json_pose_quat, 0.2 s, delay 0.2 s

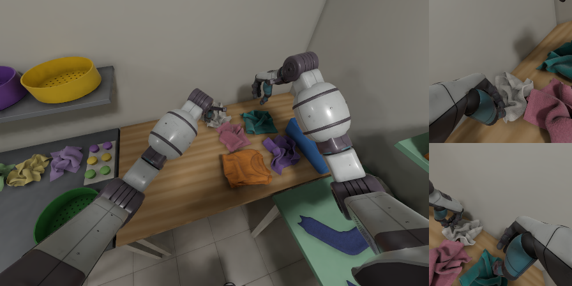R 791 -303 211, 9 2 -100, 96 25 10, 30, tips 21 32 153, 30 83 155, 6 83 154. L 825 -57 64, 6 0 -100, -99 15 -5, 0, tips 24 -56 152, 30 -75 153, 8 -66 156. Base. Head -7 51. Camera 155 -9 695, 62 -8 -78, -12 -99 0
{"right": {"position": [0.791, -0.303, 0.211], "rotation": [0.029, 0.610, 0.791, 0.038], "gripper": 0.030, "thumb": [0.021, 0.032, 0.153], "index": [0.030, 0.083, 0.155], "middle": [0.006, 0.083, 0.154]}, "left": {"position": [0.825, -0.057, 0.064], "rotation": [0.021, -0.650, 0.759, -0.018], "gripper": 0.000, "thumb": [0.024, -0.056, 0.152], "index": [0.030, -0.075, 0.153], "middle": [0.008, -0.066, 0.156]}, "base": [0.000, 0.000, 0.000], "head": [-0.122, 0.894]}

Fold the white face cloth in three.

{"right": {"position": [0.791, -0.303, 0.210], "thumb": [0.021, 0.033, 0.153]}, "left": {"position": [0.825, -0.056, 0.065], "rotation": [0.022, -0.650, 0.759, -0.018], "thumb": [0.026, -0.086, 0.137], "index": [0.029, -0.058, 0.147], "middle": [0.007, -0.051, 0.148]}}
